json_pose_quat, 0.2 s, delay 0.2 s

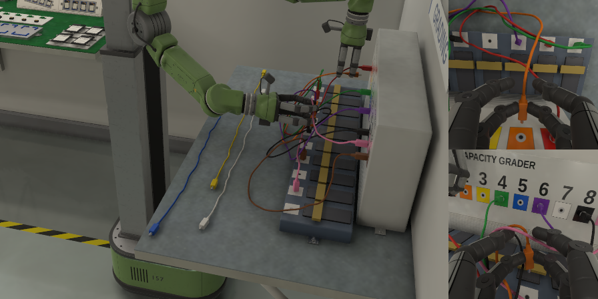R 479 -249 129, 99 16 -7, 17 -97 18, 22, tips 19 -18 147, 18 20 146, -18 18 148, -18 -3 144. L 556 -48 167, -5 1 -100, -1 100 1, 22, tips 18 19 147, 18 -19 147, -18 -11 145, -18 11 145. Base. Camera 527 -1503 816, -18 81 -55, 97 23 2
{"right": {"position": [0.479, -0.249, 0.129], "rotation": [0.009, 0.721, 0.124, 0.681], "gripper": 0.022, "thumb": [0.019, -0.018, 0.147], "index": [0.018, 0.020, 0.146], "middle": [-0.018, 0.018, 0.148], "ring": [-0.018, -0.003, 0.144]}, "left": {"position": [0.556, -0.048, 0.167], "rotation": [0.023, 0.007, -1.000, -0.003], "gripper": 0.022, "thumb": [0.018, 0.019, 0.147], "index": [0.018, -0.019, 0.147], "middle": [-0.018, -0.011, 0.145], "ring": [-0.018, 0.011, 0.145]}, "base": [0.000, 0.000, 0.000]}

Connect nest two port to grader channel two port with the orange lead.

{"right": {"position": [0.480, -0.249, 0.128], "thumb": [0.019, -0.019, 0.147], "index": [0.018, 0.019, 0.146], "middle": [-0.018, -0.039, 0.101], "ring": [-0.018, 0.041, 0.098]}, "left": {"position": [0.559, -0.049, 0.166], "rotation": [0.021, 0.008, -1.000, -0.002], "middle": [-0.018, 0.038, 0.102], "ring": [-0.018, -0.039, 0.100]}}
